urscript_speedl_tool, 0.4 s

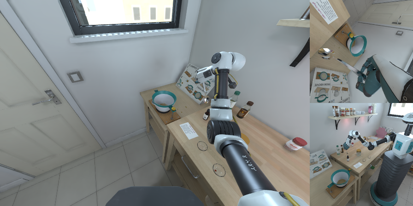R 308 335 607, 28 56 78, -90 44 1, 4, tips 18 32 107, 18 59 108, 7 44 65, -10 42 57, -22 41 52. Base. Head 0 41. Camera 719, 0 66 75, 100 0 0

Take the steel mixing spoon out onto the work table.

speedl(in_tool([0.000, 0.001, -0.001, 0.00, 0.00, 0.00]), a=5)
rq_move(255)
set_thumb([0.000, 0.000, 0.000])
set_index([0.000, 0.000, 0.000])
set_middle([0.000, 0.000, 0.000])
set_ring([0.000, 0.000, 0.000])
set_little([0.000, 0.000, 0.000])
set_base([-0.063, -0.033, -0.402])
set_head([0.00, 0.00])
